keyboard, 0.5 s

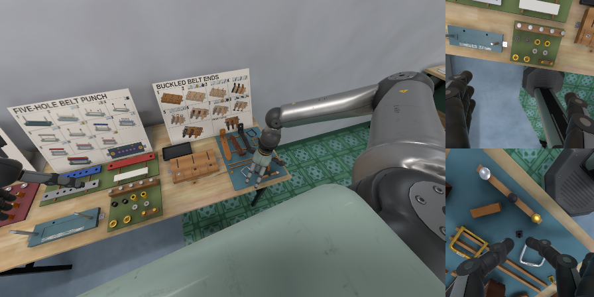R 178 660 356, 0 100 -3, -45 -2 -89, 15, tips 0 -17 145, 23 102 129, 0 16 147, -23 98 133. L -443 361 121, 0 100 0, 93 0 37, 126, tips 0 76 145, 23 -74 147, 0 -74 147, -23 -74 147. Base. Head -22 54. Camera 708, 0 81 59, 100 0 0

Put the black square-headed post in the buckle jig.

R> a1 f9 w1 e1
